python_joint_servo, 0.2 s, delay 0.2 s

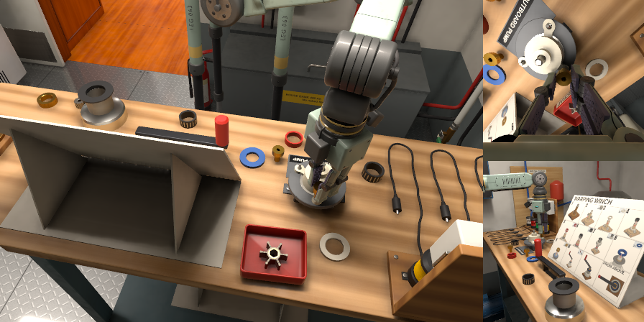R joints -76 111 88 88 69 93 -146, 698 265 93, 0 0 -100, 74 67 0, 22. Torso joints 618. Base. Camera 1083 185 587, -63 -10 -77, -18 98 2
arm.servo_j([-1.323, 1.945, 1.532, 1.544, 1.200, 1.622, -2.543])
arm.gripper.move(0.022)
torso.move(0.618)
base.move(0.000, 0.000, 0.000)

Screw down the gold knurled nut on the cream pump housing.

arm.servo_j([-1.321, 1.874, 1.460, 1.545, 1.272, 1.683, -1.661])
arm.gripper.move(0.000)
